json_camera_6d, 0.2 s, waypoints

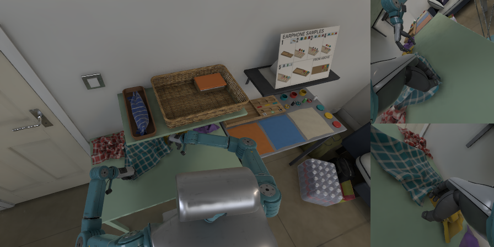R -69 142 1171, -8 56 82, -81 -52 28, 42, tips 15 18 125, 21 75 125, 4 76 125. L -312 312 1054, -3 57 82, -85 41 -32, 0, tips 14 -43 123, 17 -56 125, 4 -52 124. Base. Camera 1095, 6 -58 -81
{"right": {"position": [-0.069, 0.142, 1.171], "rotation": [-0.583, 0.643, -0.497, -0.809, -0.520, 0.275], "gripper": 0.042, "thumb": [0.015, 0.018, 0.125], "index": [0.021, 0.075, 0.125], "middle": [0.004, 0.076, 0.125]}, "left": {"position": [-0.312, 0.312, 1.054], "rotation": [0.518, 0.714, -0.472, -0.855, 0.411, -0.317], "gripper": 0.000, "thumb": [0.014, -0.043, 0.123], "index": [0.017, -0.056, 0.125], "middle": [0.004, -0.052, 0.124]}, "base": [0.000, 0.000, 0.000]}

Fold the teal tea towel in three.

{"right": {"position": [-0.072, 0.143, 1.171], "rotation": [-0.517, 0.681, -0.519, -0.852, -0.468, 0.235], "gripper": 0.042, "thumb": [0.015, 0.018, 0.125], "index": [0.021, 0.075, 0.125], "middle": [0.004, 0.076, 0.125]}, "left": {"position": [-0.312, 0.312, 1.054], "rotation": [0.519, 0.714, -0.470, -0.854, 0.412, -0.317], "gripper": 0.000, "thumb": [0.019, -0.065, 0.112], "index": [0.020, -0.037, 0.117], "middle": [0.005, -0.046, 0.120]}, "base": [0.000, 0.000, 0.000]}
